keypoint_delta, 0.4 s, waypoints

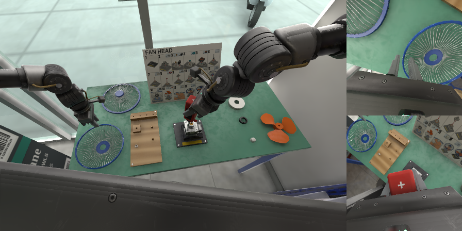R 62 434 302, -40 88 24, 52 0 86, 42. L -390 625 351, 0 100 0, 30 0 -95, 24. Camera 695, 0 85 53, 100 0 0

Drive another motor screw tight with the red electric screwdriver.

R501507500504500509494500491 L500500500
